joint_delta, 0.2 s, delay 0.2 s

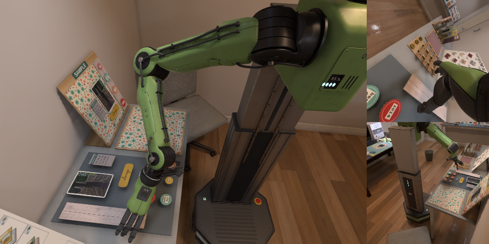R joints -45 61 107 -46 50, 263 -506 84, -17 -42 -89, 98 -16 -11, 96, tips 15 6 125, 27 143 97, 4 132 119, -15 134 108. Torso joints 855. Base. Camera 540 -365 761, -72 1 -69, -3 100 4

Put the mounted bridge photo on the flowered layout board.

R494504345696486500t500500500i500501499m500499500r500500500
